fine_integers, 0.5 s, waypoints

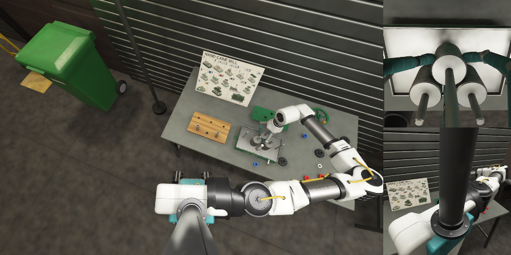R 386 -454 126, -1 -2 -100, -76 -65 2, 47, tips 0 -27 198, 26 17 199, -26 17 199. Base. Camera 33 -13 1146, 36 2 -93, 3 -100 -1
38582,-45370,12622,28379,-12969,11,4665,0,-2678,19788,2637,1700,19946,-2611,1677,19918,0,0,0

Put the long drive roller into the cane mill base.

38466,-45320,12510,28378,-12960,11,6034,0,-3792,19906,3428,2061,19982,-3382,1994,19934,5,58,5
